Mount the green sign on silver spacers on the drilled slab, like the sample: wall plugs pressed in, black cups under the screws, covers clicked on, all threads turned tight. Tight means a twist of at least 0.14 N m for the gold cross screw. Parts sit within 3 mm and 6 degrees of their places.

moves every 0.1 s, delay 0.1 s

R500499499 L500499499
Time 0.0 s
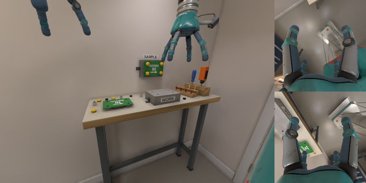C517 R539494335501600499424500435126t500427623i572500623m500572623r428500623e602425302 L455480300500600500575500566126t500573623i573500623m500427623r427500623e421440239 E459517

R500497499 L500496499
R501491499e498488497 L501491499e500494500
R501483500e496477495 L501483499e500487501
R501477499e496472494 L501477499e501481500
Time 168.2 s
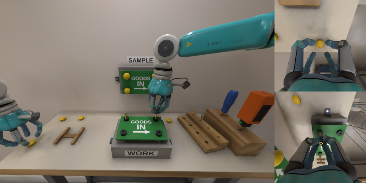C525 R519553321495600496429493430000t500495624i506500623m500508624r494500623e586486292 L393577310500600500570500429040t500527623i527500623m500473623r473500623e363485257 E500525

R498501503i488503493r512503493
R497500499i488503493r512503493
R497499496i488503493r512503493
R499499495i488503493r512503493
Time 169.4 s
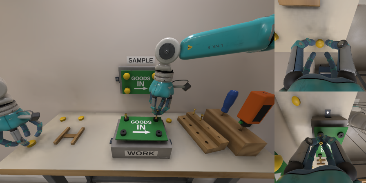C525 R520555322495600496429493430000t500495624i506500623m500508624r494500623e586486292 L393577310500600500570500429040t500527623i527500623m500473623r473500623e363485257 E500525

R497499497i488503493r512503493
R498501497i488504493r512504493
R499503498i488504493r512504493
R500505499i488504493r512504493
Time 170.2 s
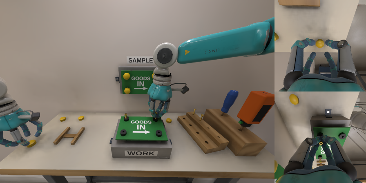C525 R519558321495600496429493430000t500495624i506500623m500508624r494500623e585488292 L393577310500600500570500429040t500527623i527500623m500473623r473500623e363485257 E500525

R500503500i488504493r511504493
R500501499i488504493r511504493
Ri488504493r511504494
Ri488504493r511504494
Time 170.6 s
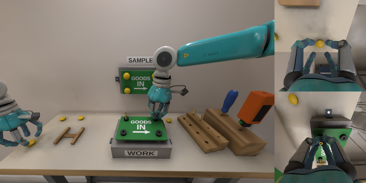C525 R519560321495600495429493430000t500495624i506500623m500508624r494500622e585489292 L393577310500600500570500429040t500527623i527500623m500473623r473500623e363485257 E500525

Ri488504493m501481488r511504494
Rt500505497i493502496m500488493r507502496
R500498499t500501499i499500499m500498499r501500499
Rt500499500i501500500m500501500r499500500
Rt500498500i502500500m500502500r498500500
R500498499t500496500i503500500m500503500r497500500
Rt500492500i506500500m500506500r494500500
Rt500488499i511500500m500510499r488500500
Rt500491499i508500500m500507499r491500500
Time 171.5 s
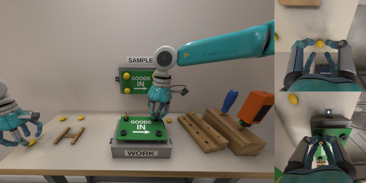C525 R519560321495600496429493430009t500490624i510500623m500512624r490500623e585489292 L393577310500600500570500429040t500527623i527500623m500473623r473500623e363485257 E500525

R500495500r495500500
R500486499
R501478499500499500500i501500500
R505477500500497500500
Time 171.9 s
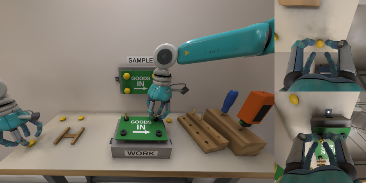C525 R519557321495600496429493430024t500481623i518500623m500518623r482500623e585488292 L393577310500600500570500429040t500527623i527500623m500473623r473500623e363485257 E500525

R511481501500494500500t500502499i498500499m500497499r502500499
R520485502501492499500t500505498i492500497m500492497r507500497
R530489504501490499500t500501500i499500500m500498500r501500500
R541495506501488499500t500503499i495500498m500495498r504500498
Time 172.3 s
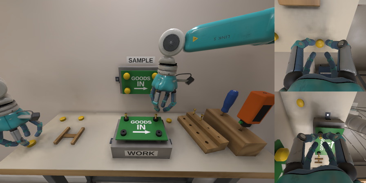C525 R524549322496600496434494425020t500483622i516500622m500516622r484500622e590483292 L393577310500600500570500429040t500527623i527500623m500473623r473500623e363485257 E500525

R549499507501487499500t500498502i504500502m500504502r497500502
R552501507501486499500t500498501
R552502508501485499500t500498501
R552503508501485499500e528494485
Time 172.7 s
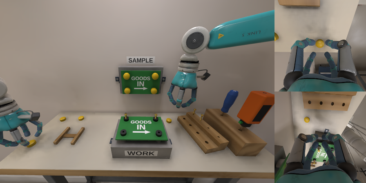C525 R541548325497600497448496415018t500484623i515500622m500515622r485500622e604480287 L393577310500600500570500429040t500527623i527500623m500473623r473500623e363485257 E500525

R550504507501485499500
R545506507502487499500
R536510506502489499500
R524514504501491499500
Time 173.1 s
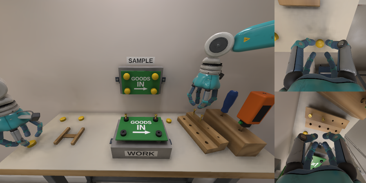C525 R566551329499600498470498405022t500482623i518500623m500518623r483500623e615479280 L393577310500600500570500429040t500527623i527500623m500473623r473500623e363485257 E500525

R514517502500493499500
R507519500500496499500
R502516499501498500500
R500508499
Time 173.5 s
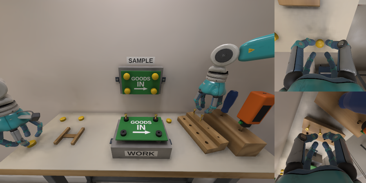C525 R573559330500600498480499402022t500482623i518500623m500518623r483500623e617482278 L393577310500600500570500429040t500527623i527500623m500473623r473500623e363485257 E500525

hold
hold
hold
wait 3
R500506499
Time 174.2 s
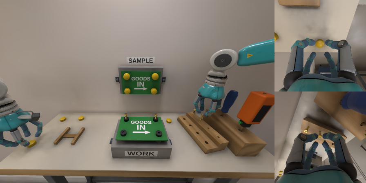C525 R573562330500600499481499402022t500482623i518500623m500518623r483500623e617484278 L393577310500600500570500429040t500527623i527500623m500473623r473500623e363485257 E500525

R500514499t500504500i495500500m500495500r504500500
R500515499t500505500m500494500r505500500
R500511500t500505500i494500500r505500500
R499505499t500505500i494500500m500494500r505500500
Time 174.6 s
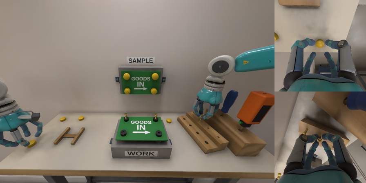C525 R573567330500600499481499402015t500486623i514500624m500514624r486500623e616486278 L393577310500600500570500429040t500527623i527500623m500473623r473500623e363485257 E500525

R500501499t500505500i494500500m500494500r505500500
Rt500505500i494500500m500494500r505500500
Rt500505500i493500499m500493499r506500500
Rt500505500i494500499m500494499r506500500
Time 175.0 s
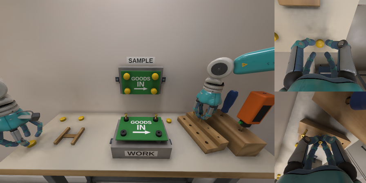C525 R573568330500600499481499402004t500491624i509500624m500509624r491500624e616487278 L393577310500600500570500429040t500527623i527500623m500473623r473500623e363485257 E500525

R500497499t500502499i496500498m500496498r503500498
R500490499t500505497i492500495m500491495r508500495
R500482499t500508494i487500492m500486491r512500492
R499473499t500510494i485500491m500485490r514500491
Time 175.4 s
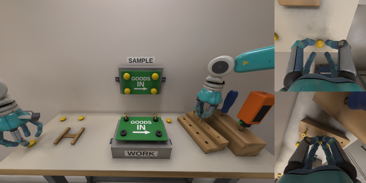C525 R573566330500600499481499402001t500493624i507500624m500507624r492500624e616487278 L393577310500600500570500429040t500527623i527500623m500473623r473500623e363485257 E500525

R498468499
R496470498500502499500r513500492
R490475496500504500500m500486492
R480479493500506500500
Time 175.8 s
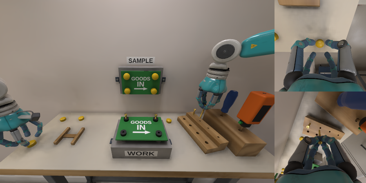C525 R572554330501600499479500402000t500493623i506500623m500506623r493500623e618480278 L393577310500600500570500429040t500527623i527500623m500473623r473500623e363485257 E500525

R471480490499507500500
R461483487499508500500
R454486485500509500500e480495514
R452488484500509500500e477495515
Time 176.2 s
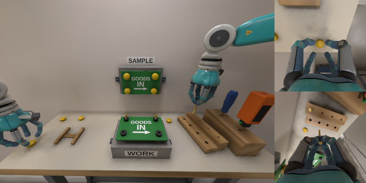C525 R557546326501600499468499405000t500493623i506500623m500506623r493500623e614477281 L393577310500600500570500429040t500527623i527500623m500473623r473500623e363485257 E500525

R452488483500509500500
R451488483500509500500
R451488484500509500500
R452488484500509500500
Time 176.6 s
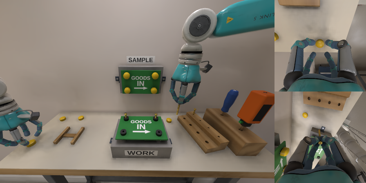C525 R536541319501600499455500411000t500493623i506500623m500506623r493500623e602475288 L393576310500600500570500429040t500527623i527500623m500473623r473500623e362485257 E500525

R452488484500510500500
R452488484500510500500
R451488484500509501500
R451488484500509501500
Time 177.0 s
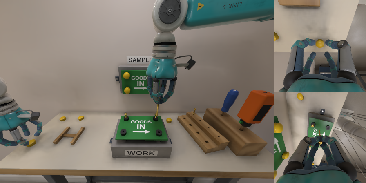C525 R515536312501600499443500418000t500493623i506500623m500506623r493500623e586474293 L393576310500600500570500429040t500527623i527500623m500473623r473500623e362485257 E500525

R453489485500509500500
R458493486500508500500
R464498488500507500500
R474504491500506500500
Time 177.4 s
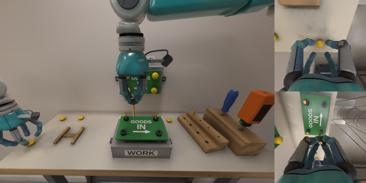C525 R497533307501600499434499425000t500493623i506500623m500506623r493500623e568473295 L393577310500600500570500429040t500527623i527500623m500473623r473500623e363485257 E500525

R484510494500504500500
R492515497501503501500
R497517498
R500512499500501500500
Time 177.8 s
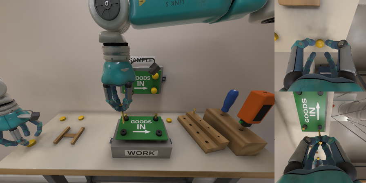C525 R488538304500600499428500430000t500493623i506500623m500506623r493500623e560476295 L393577310500600500570500429040t500527623i527500623m500473623r473500623e363485257 E500525

R500506499
R500504499
R500503499
hold
